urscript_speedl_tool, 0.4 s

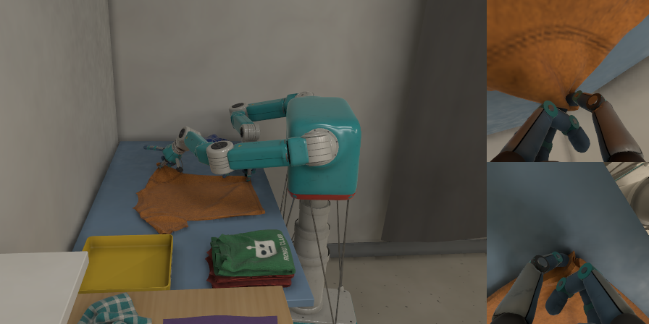R 47 768 1672, -1 100 6, 17 6 -98, 2, tips 0 -7 123, -17 0 79, 0 9 122, -98 0 106. L -317 723 1676, -60 73 33, -29 19 -94, 1, tips 0 5 121, -17 0 79, 0 -9 123, -98 0 106. Base. Camera 786, 2 38 92, 100 -4 0

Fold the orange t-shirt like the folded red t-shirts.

speedl(in_tool([0.001, 0.007, -0.024, 0.21, 0.01, 0.00]), a=5) # right
rq_move(255) # right
set_thumb([0.000, 0.000, 0.000]) # right
set_index([0.000, 0.000, 0.000]) # right
set_middle([0.000, 0.000, 0.000]) # right
set_ring([0.000, 0.000, 0.000]) # right
speedl(in_tool([-0.025, 0.056, -0.081, 0.02, 0.06, -0.34]), a=5) # left
rq_move(255) # left
set_thumb([0.000, 0.000, 0.000]) # left
set_index([0.000, 0.000, 0.000]) # left
set_middle([0.000, 0.000, 0.000]) # left
set_ring([0.000, 0.000, 0.000]) # left
set_base([0.000, 0.000, 0.000])
